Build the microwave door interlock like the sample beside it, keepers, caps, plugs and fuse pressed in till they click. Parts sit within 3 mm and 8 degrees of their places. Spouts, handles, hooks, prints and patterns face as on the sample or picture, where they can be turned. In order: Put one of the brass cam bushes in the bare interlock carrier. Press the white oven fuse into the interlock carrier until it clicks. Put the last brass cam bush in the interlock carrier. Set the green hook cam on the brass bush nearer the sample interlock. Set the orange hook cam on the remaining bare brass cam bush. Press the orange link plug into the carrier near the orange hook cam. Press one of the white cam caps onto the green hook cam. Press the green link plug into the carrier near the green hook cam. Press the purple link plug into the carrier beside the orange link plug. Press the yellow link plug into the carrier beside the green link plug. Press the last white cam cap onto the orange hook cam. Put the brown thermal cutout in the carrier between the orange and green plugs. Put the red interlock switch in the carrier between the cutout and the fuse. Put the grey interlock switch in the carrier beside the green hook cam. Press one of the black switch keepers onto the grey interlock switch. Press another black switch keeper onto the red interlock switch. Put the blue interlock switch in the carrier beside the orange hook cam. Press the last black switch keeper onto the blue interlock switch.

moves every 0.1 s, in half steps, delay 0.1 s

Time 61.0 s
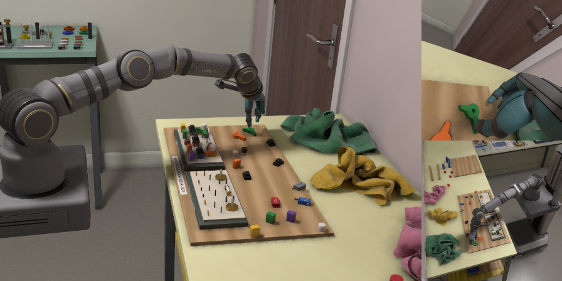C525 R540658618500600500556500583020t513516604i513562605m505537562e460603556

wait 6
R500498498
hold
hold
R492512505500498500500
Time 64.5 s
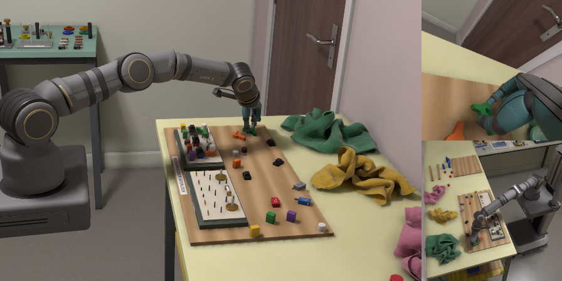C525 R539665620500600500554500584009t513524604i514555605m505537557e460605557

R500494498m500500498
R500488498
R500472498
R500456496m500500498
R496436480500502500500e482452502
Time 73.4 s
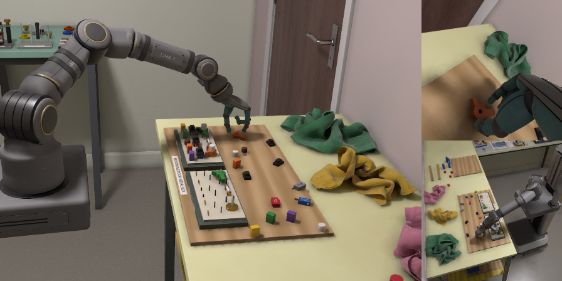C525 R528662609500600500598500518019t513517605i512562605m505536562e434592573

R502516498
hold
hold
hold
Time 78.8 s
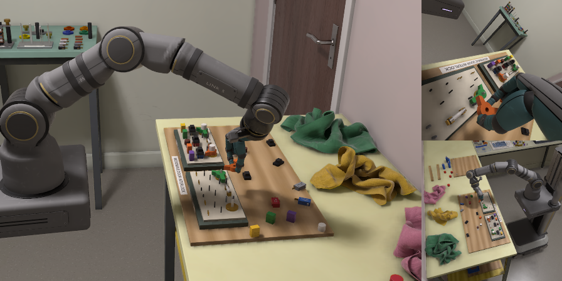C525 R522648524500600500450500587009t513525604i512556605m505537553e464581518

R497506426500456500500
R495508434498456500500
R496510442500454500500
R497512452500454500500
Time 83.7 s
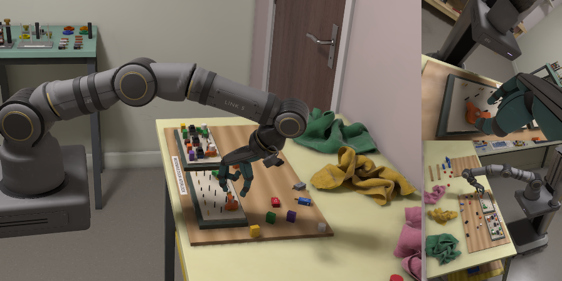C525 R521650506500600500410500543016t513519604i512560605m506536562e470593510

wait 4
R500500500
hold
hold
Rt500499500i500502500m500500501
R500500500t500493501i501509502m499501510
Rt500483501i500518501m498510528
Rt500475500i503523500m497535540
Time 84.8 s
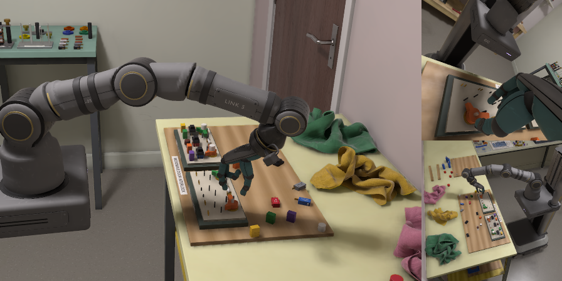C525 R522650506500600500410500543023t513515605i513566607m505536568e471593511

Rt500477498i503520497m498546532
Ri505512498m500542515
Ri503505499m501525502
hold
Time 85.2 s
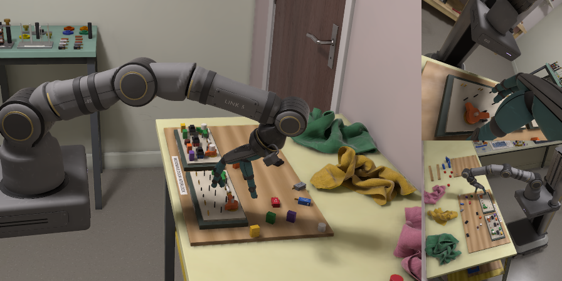C525 R522651506500600500410500543080t513491604i517589604m503583606e471593511

hold
R501494510500506500500t500505501i500492501m500494499
R502488522500512500500t500511501i500488501m500489500
R504486538500516500500t500513501i500488500m500488500
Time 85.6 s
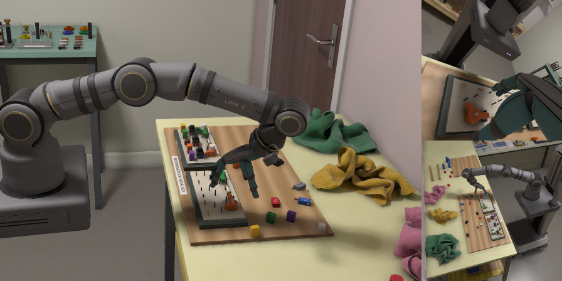C525 R522650507500600500411500545079t513492604i518584605m504585605e470593511

R505490550500516500500t500512500i500489500m500488500
R506492562500516500500t500511500i500488500m500488500
R507494572500516500500t500512500i500488500m500488500
R508496578500516500500t500512500i500488500m500488500
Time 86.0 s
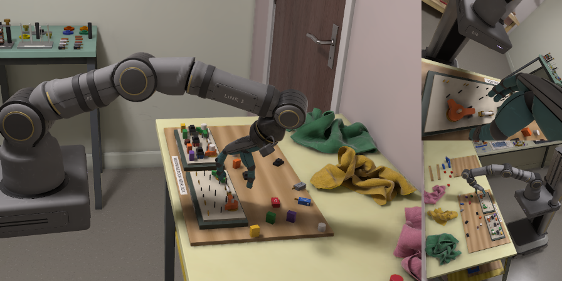C525 R523648516500600500416500554049t513508605i518568605m504570605e470591514

R508498582500514500500t500511500i500490500m500488500
R510498581500514500500t500509500i500495500m500495500
R510498581500516500500t500503500i500496500m500495500
R510498581502516500500t500503500i500498500
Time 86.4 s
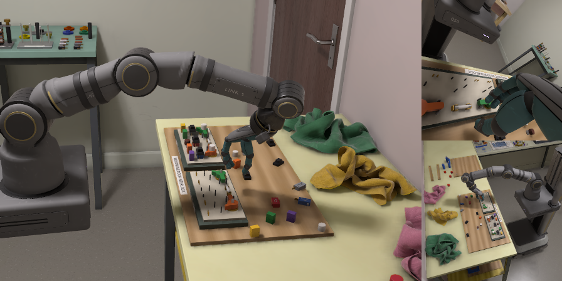C525 R524648530500600499421500561025t513520605i518558605m504559605e470591519

R508500582502516500500t500503499i500496499
R508500582502516500500t500502500i500499500
R508502582500516500500i500501500
R510504579500516498500
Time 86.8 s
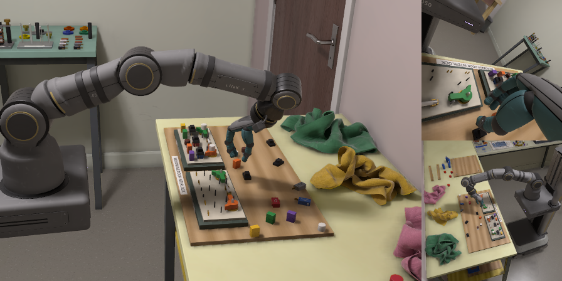C525 R526648545500600500427500569020t513522604i517555605m504556605e470592524

R510508577500516500500i500501500
R509514571502516500500
R508522561502516500500
R504528542500514500500
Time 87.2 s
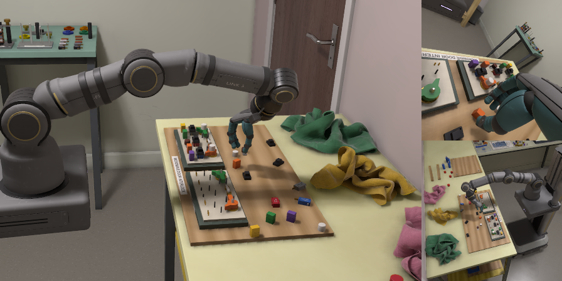C525 R527650559500600500435500576021t513522605i518556605m504556605e471595528

R503534526500510500500
R501534510
R500528504
R500518500
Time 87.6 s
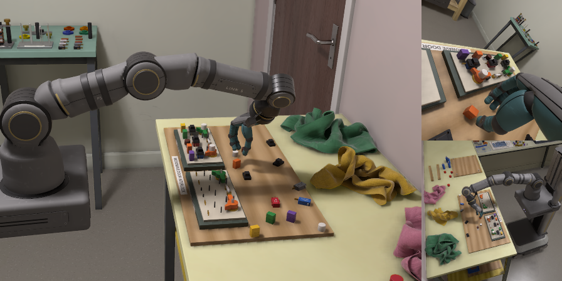C525 R528656563499600500439500579021t513522605i518556605m504556605e471597529

hold
hold
hold
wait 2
R491502495500492498500
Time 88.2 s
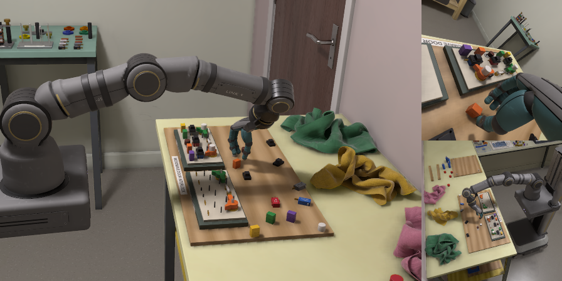C525 R528658563500600500439500579021t513522605i518556605m504556605e471597529

R485508491500486498500
R485512493500486500500
R492516497
R498518498
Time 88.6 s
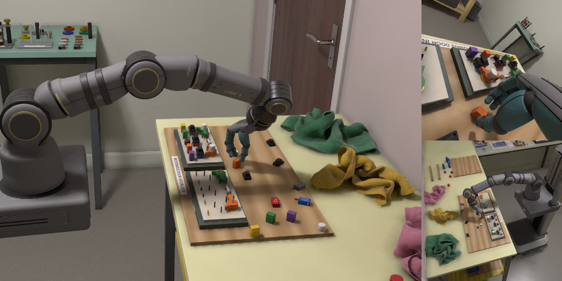C525 R526659562500600500433500575021t513522605i518556605m504556605e471596529

R500518498
R500512498
hold
hold
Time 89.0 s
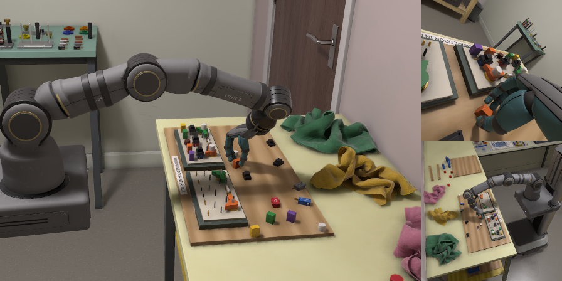C525 R526662562500600500433500575021t513522605i518556605m504556605e471598530

hold
Rt500506500i500495500m500495500
hold
Rt500506500i500495500m500495500
Rt500505500i500495500m500495500
Rt500505500i500495500m500495500
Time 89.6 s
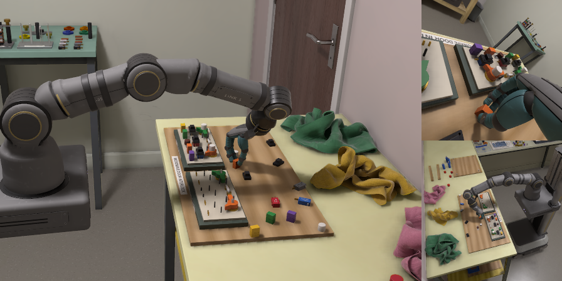C525 R526662562500600500433500575010t513528605i518551605m504551606e471597530

Rt500502499i500499499m500499499
Rt501509497i500495498m500498498
Rt502516493i500491496m500496497
Rt502520492i499488495m500494497
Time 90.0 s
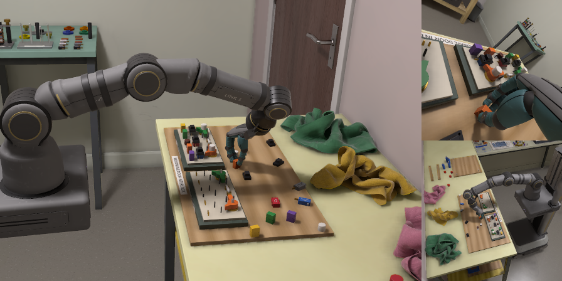C525 R526662562500600500433500575008t513529605i518550605m504550605e471597530

hold
Rm500493497
Rt502518493
hold
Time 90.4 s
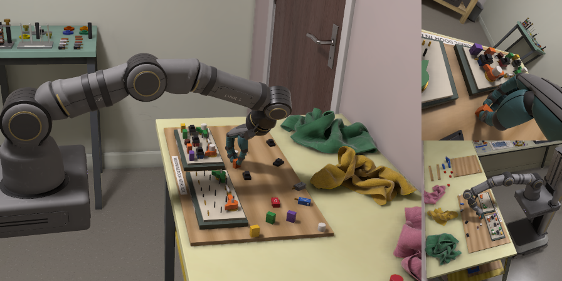C525 R526662562500600500433500575006t513530604i517550605m503549605e471597530

hold
R500494500
R500488500
R500472500
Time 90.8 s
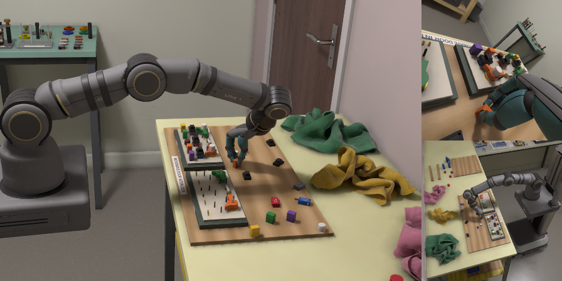C525 R526661562500600500433500575006t513530604i517550605m503549605e471597530

R500456498
R500438496500508500500e488468501
R497432492500516500500e482454498
R492442483502528500500e471434489
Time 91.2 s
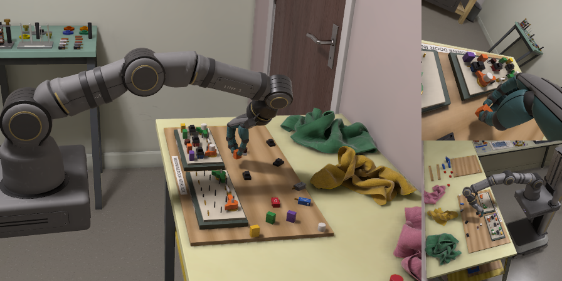C525 R526652562500600500436500577006t513530604i517550605m503549605e469592529

R489460469502538500500
R486474459502544500500
R483484455500546502500
R483488453500546502500t501518493m501494498
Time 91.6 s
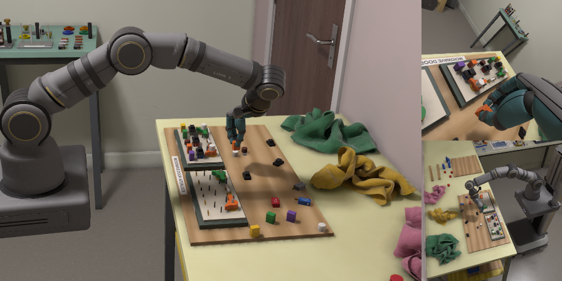C525 R523646556500600501457499590006t513530604i517550605m503549605e462579525

R483492453500544502500
R481494452500544500500
R481496452500546500500
R481496452500546500500
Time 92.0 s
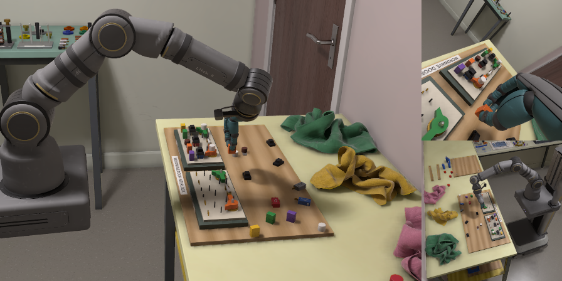C525 R520645548500600501484499599007t512530604i517549605m503549605e455570522

R483498453500546500500
R483498453500546500500
R483500453502546500500
R481500452502546500500
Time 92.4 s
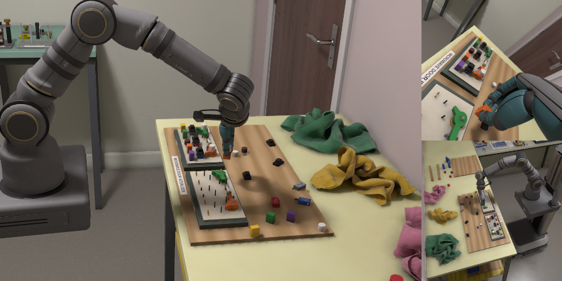C525 R517645540501600501513499599007t512530604i517549605m503549605e447564519

R481500452500544500500
R483498453500544500500
R483498453500544500500
R483500453500546500500
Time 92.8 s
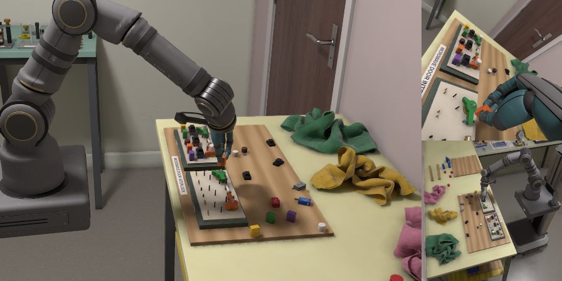C525 R514645531501600502539498592007t512530604i517549605m503549605e440559517

R483500453500546500500
R483502453500546500500
R483502453502546500500
R483504453502546500500
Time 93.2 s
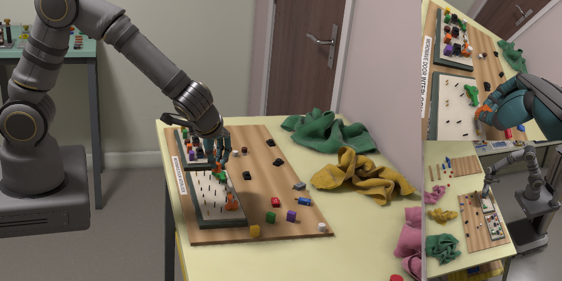C525 R511645523502600502564498577007t512530604i517549605m503549605e432556516

R483504453500546500500
R483506455500544500500
R484508459500544500500
R486512465500546500500
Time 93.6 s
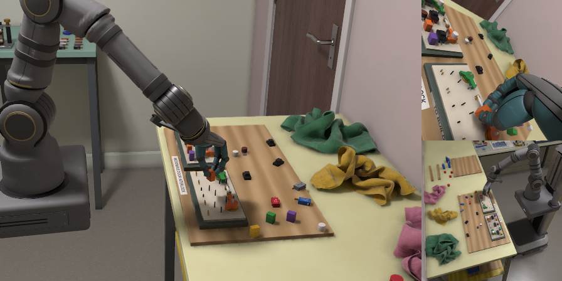C525 R508646515503600502583497556007t512530604i517549605m503549605e426554515

R489514469500546500500
R491518475500546500500
R494522481500542500500
R497530488500532500500
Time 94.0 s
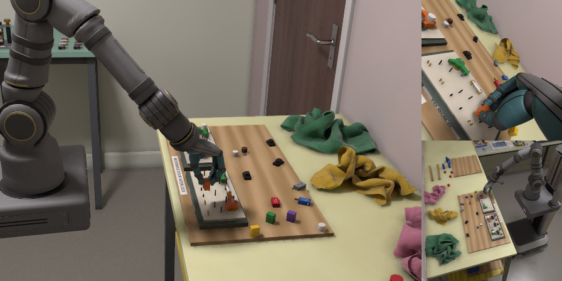C525 R506649510503600501595497531007t512530604i517549605m503549605e423553515

R497534494498520500500
R500526498498510500500
R500514500
hold
